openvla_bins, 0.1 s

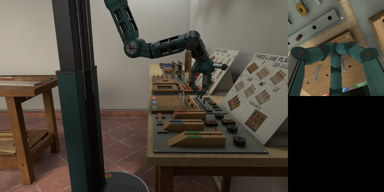R 266 -17 920, 2 96 26, -88 14 -45, 3, tips 0 -9 152, 7 4 152, -10 6 152. Base. Camera 321, -1 -96 -26

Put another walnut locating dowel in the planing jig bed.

112 121 130 128 128 128 0 128 128 128 128 128 128 128 128 128 128 128 128
